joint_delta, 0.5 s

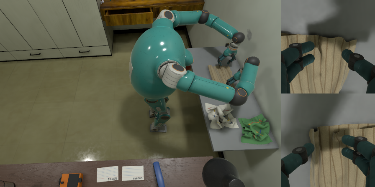R joints 80 40 -69 83 -98 88 59, 505 -109 884, -2 -1 -100, -100 0 2, 44, tips 0 -31 145, 12 30 146, -12 30 147. L joints 78 40 -65 85 -101 89 59, 503 107 885, 0 -2 -100, 100 1 0, 44, tips 0 31 145, 12 -30 146, -12 -30 146. Torso joints 483. Base. Camera -124 -741 1840, -3 53 -85, 100 -2 -5

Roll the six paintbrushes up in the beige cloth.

R506476497428496487452501t500500500i500500500m500500500 L509471497425499487451501t500500500i500499500m500500500
